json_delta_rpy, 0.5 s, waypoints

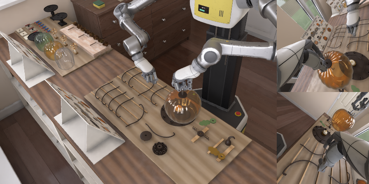R 520 -142 885, 0 2 -100, 21 98 2, 28, tips 15 20 122, 17 81 123, 7 47 80, -11 44 71. L 631 142 1052, 0 1 -100, -60 80 0, 0, tips 18 -41 122, 20 -58 124, 7 -48 68, -11 -47 60. Base. Camera 1386 620 1903, -51 -51 -69, -63 77 -10

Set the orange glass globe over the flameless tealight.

{"right": {"position": {"x": -0.2, "y": -0.4, "z": 0.4}, "rotation": {"roll": -0.1, "pitch": 0.0, "yaw": 0.0}, "grip": 0.28, "thumb": {"thumb_x": -0.1, "thumb_y": -0.4, "thumb_z": 0.0}, "index": {"index_x": 0.0, "index_y": -0.5, "index_z": 0.0}, "middle": {"middle_x": 0.0, "middle_y": -0.1, "middle_z": -0.2}, "ring": {"ring_x": 0.0, "ring_y": 0.3, "ring_z": -0.5}}, "left": {"position": {"x": -68.4, "y": -60.4, "z": -4.8}, "rotation": {"roll": -0.4, "pitch": 0.5, "yaw": -0.4}, "thumb": {"thumb_x": 2.0, "thumb_y": -19.9, "thumb_z": -9.4}, "index": {"index_x": 3.8, "index_y": 18.9, "index_z": -11.8}, "middle": {"middle_x": 0.0, "middle_y": 0.5, "middle_z": 0.4}, "ring": {"ring_x": 0.0, "ring_y": -0.1, "ring_z": 0.0}}, "base": {"forward": -0.2, "left": -0.2, "turn_left": 0.0}}
